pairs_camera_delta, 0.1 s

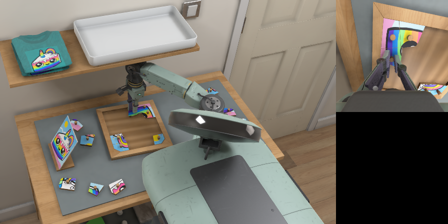R -152 -18 1995, -9 70 71, 47 66 -59, 9. Base. Camera 1463, 9 -70 -71

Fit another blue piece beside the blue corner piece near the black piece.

position x=+0 y=+1 z=+1 rotation rx=+0.0 ry=+0.0 rz=-0.1 grip=+10
